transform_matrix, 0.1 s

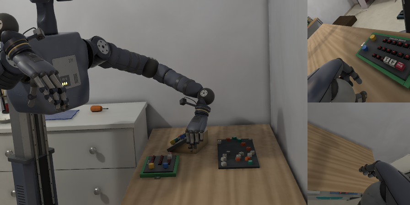R 436 -427 442, 0 0 -100, 100 0 0, 96, tips 15 -12 123, 21 106 124, 4 106 125, -13 107 122, -28 104 102. L 399 407 70, -4 1 -100, -2 100 1, 8, tips 15 -29 124, 16 -62 125, 6 -43 72, -10 -40 64, -22 -39 58. Base. Camera 1296 -1282 675, -53 83 -21, 85 52 -7
right matrix: 0.000 1.000 -0.001 0.436 1.000 0.000 0.000 -0.427 0.000 -0.001 -1.000 0.442; gripper: 0.096; thumb: 0.015 -0.012 0.123; index: 0.021 0.106 0.124; middle: 0.004 0.106 0.125; ring: -0.013 0.107 0.122; little: -0.028 0.104 0.102
left matrix: -0.999 -0.023 -0.037 0.399 -0.023 1.000 0.006 0.407 0.037 0.007 -0.999 0.070; gripper: 0.008; thumb: 0.015 -0.029 0.124; index: 0.016 -0.062 0.125; middle: 0.006 -0.043 0.072; ring: -0.010 -0.040 0.064; little: -0.022 -0.039 0.058
base: 0.000 0.000 0.000

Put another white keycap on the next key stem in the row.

right matrix: 0.000 1.000 0.000 0.436 1.000 0.000 0.000 -0.428 0.000 0.000 -1.000 0.442
left matrix: -0.888 -0.459 -0.018 0.446 -0.459 0.888 -0.004 0.430 0.018 0.005 -1.000 0.070; gripper: 0.012; thumb: 0.015 -0.028 0.124; index: 0.016 -0.065 0.125; middle: 0.007 -0.043 0.074; ring: -0.010 -0.040 0.066; little: -0.022 -0.039 0.060
